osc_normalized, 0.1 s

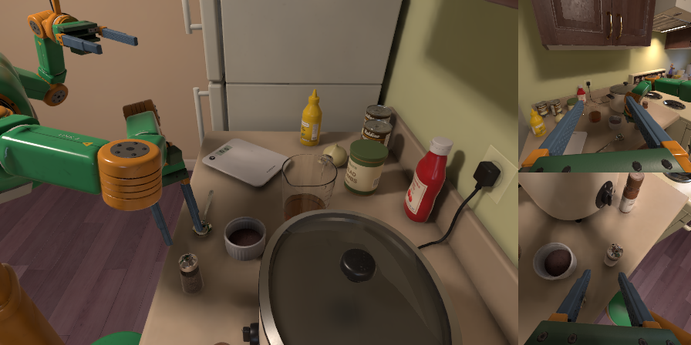R 279 -280 92, -3 -48 -88, -100 3 1, 51. L 318 22 371, 39 -92 -7, -92 -39 5, 80. Camera 139 -702 544, 49 64 -59, 79 -61 0

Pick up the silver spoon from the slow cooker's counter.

[0.102, 0.104, -0.019, 0.004, -0.001, -0.095, -0.16, 0.003, 0.002, -0.001, 0.000, 0.000, 0.000, -1.00]
